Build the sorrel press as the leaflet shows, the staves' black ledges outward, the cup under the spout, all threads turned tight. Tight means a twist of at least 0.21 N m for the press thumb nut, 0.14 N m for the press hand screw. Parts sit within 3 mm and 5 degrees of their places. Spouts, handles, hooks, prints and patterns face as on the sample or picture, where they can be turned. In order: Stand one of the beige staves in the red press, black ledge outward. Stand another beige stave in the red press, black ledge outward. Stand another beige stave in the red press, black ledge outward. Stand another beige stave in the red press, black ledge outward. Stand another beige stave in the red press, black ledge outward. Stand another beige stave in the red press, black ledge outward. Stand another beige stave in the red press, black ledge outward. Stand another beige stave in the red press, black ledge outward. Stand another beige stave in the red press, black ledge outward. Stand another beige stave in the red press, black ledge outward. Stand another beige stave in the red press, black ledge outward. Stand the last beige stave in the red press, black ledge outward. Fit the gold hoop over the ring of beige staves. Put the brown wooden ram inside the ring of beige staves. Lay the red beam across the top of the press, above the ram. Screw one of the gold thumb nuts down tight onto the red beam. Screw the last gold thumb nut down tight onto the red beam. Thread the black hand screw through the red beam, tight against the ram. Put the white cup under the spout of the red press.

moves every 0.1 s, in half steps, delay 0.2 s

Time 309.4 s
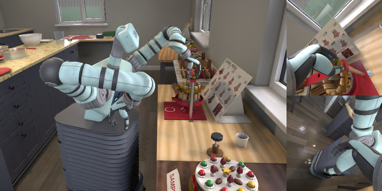C522 R475605436500600500417500556044t513511605i520567606m506568606e425549428 L564591538499600500402499482018t521478604i520446605m504449604e538544608

L496496502500518500500
L497496503500518500500t491473488m500512494
L497498503500516500500
L497496503500510500500t489474488i499515494
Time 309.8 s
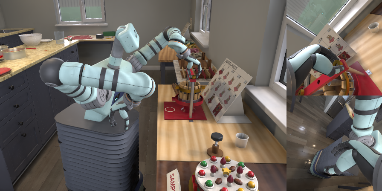C522 R475606436500600500417500556044t513511605i520567606m506568606e424549428 L564591537500600500400500498017t520477604i519447605m505448604e539545612

hold
Lt488474489
Lt487474489i498513495
Lt492479492i498510496m500509496
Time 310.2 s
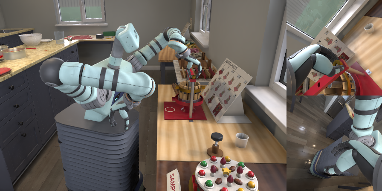C522 R475606436500600500417500556044t513511605i520567606m506568606e424549428 L564591537500600501400500505017t520477603i520448605m505448604e539546614

Lt496493498i499503499m500503499
L497494503t500501500i500499500m500499500
L497492503i500499500m500499500
L497490503t499502500i500499500m500498500
L497480503t499502500i500498500m500498500
L499470502t498505500i500494500m500494500
L499456502t495511501i500487500m500488500
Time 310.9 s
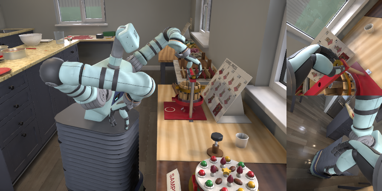C522 R475605436500600500417500556044t513511605i520567606m506568606e424549428 L564590537500600500400500505022t521479604i521445605m505445605e539546614

L497448503t494508501i499489500
L497456503t494505500
L500470503t496501500
L500482503
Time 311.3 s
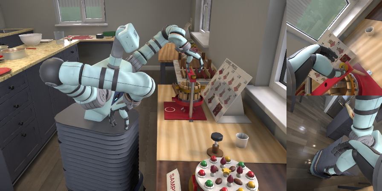C522 R475606436500600500417500556044t513511605i520567606m506568606e424549428 L564582537500600500400499506041t517488604i521434605m505435605e536543614

hold
hold
hold
R496492502 L496492502498500499500
